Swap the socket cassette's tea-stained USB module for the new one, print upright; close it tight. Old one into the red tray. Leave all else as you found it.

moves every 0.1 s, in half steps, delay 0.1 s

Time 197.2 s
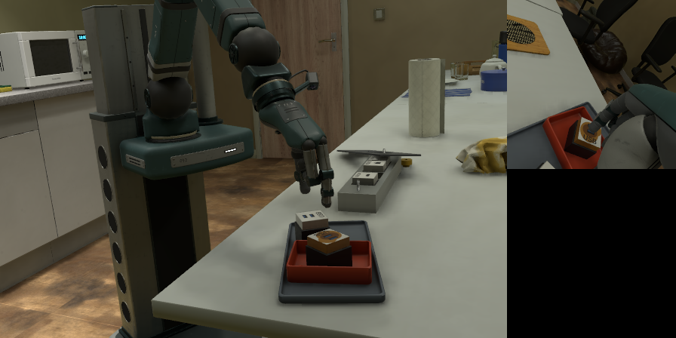C514 R519555434518598503523499403036t515512624i515583625m506543575e467457526

R495502527505514489500t500504500i500495500m500500499
Rt501512499i501486499m500500497
R500500504t500494500i500503500m500500501
R502500501502500501500
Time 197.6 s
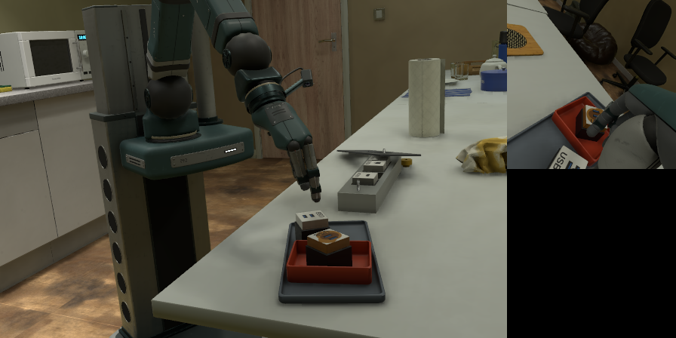C514 R519555437523597503516499401023t516520624i516574625m506543573e466456528

hold
hold
R500518500
R498534499
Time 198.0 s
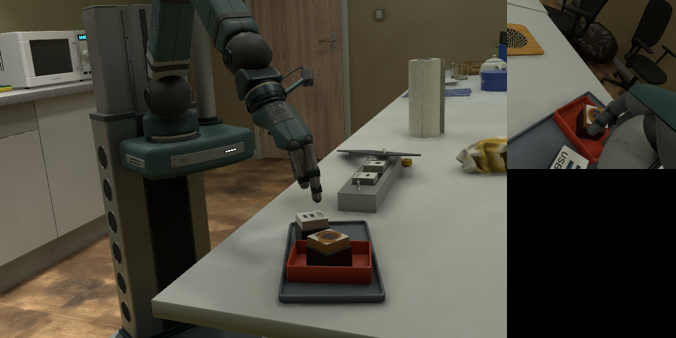C514 R519556437523597504516500401034t515512624i515581625m506543574e466456528

R498542499
R500538500
R499536502
R500530500t500506500i500495500
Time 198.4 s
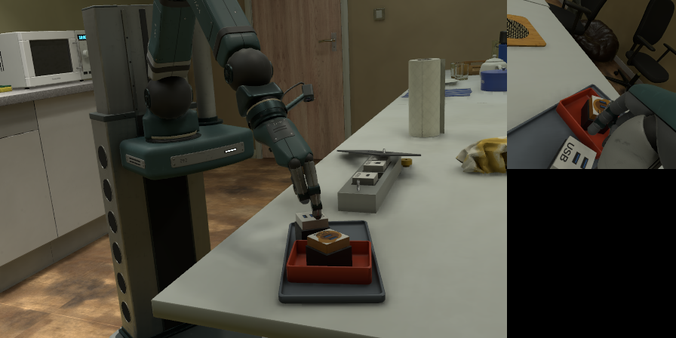C514 R519564437523597504516500401035t515512624i515581625m506543574e468459524

R500518500
Ri500495500
Rt500504500i500495500
Rt500503500i500495500
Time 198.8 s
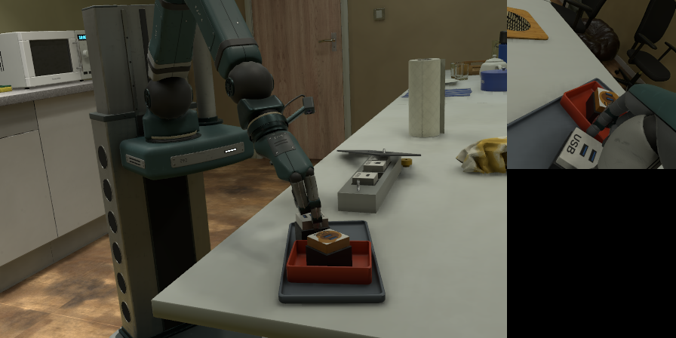C514 R519567437523597504516500401026t515518624i515575625m506543574e468459523

Rt500503500i500495500
Rt500503500i500495500
Rt500502500i500497499m500500499
Rt500503500i500497499m500500497
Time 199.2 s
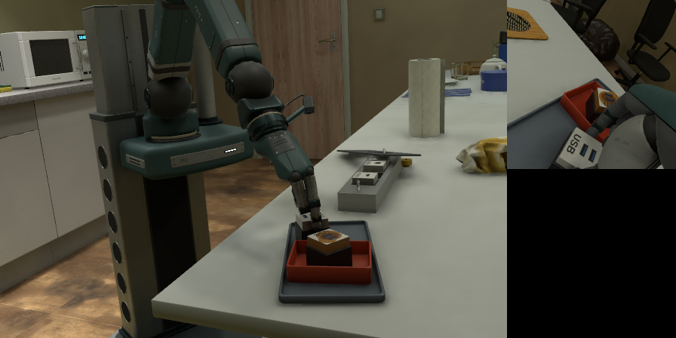C514 R519567437523597504516500401024t515519624i515572626m506543574e468459523

R500500500500494504500t500505499i500496499
R503500499497484512500t500505500m500500497
R504500500494472520500m500500497
R506500502490460527500
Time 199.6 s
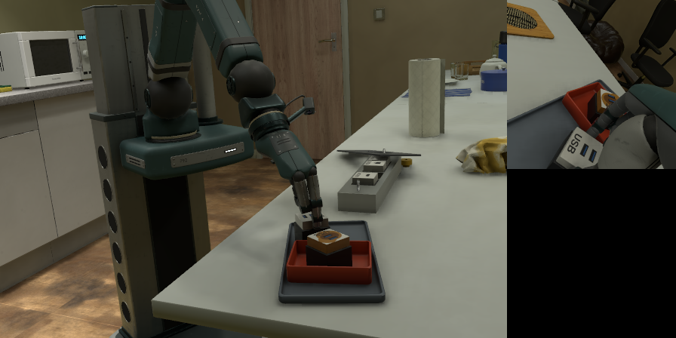C514 R519567437515599504527500404023t515520624i515572625m506543570e469460523

R508500503487452532500
R508502503483446534500
R507502504479444534500
R505502508475444532500
